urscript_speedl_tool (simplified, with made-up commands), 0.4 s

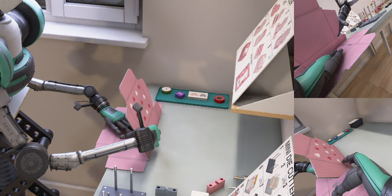R -19 829 1242, -54 54 64, 81 13 57, 96, tips 15 -12 123, 21 91 128, 4 106 125, -13 107 122, -28 105 102. L -95 950 1380, 25 92 -30, -74 38 55, 30, tips 55 -104 74, 27 -143 97, 4 -154 102, -18 -145 97, -40 -123 84. Base. Camera 1704, 1 48 88, 100 -2 0

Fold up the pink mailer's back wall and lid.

right: speedl(in_tool([0.031, 0.050, -0.047, -0.21, 0.59, 0.77]), a=5)
right: rq_move(1)
right: set_thumb([0.000, 0.000, 0.000])
right: set_index([0.000, 0.025, -0.006])
right: set_middle([0.000, 0.000, 0.000])
right: set_ring([0.000, 0.000, 0.000])
right: set_little([0.000, 0.000, 0.000])
left: speedl(in_tool([0.000, 0.000, 0.000, 0.00, 0.00, 0.00]), a=5)
left: rq_move(182)
left: set_thumb([0.000, 0.000, 0.000])
left: set_index([0.000, 0.000, 0.000])
left: set_middle([0.000, 0.000, 0.000])
left: set_ring([0.000, 0.000, 0.000])
left: set_little([0.000, 0.000, 0.000])
set_base([0.000, 0.000, 0.000])
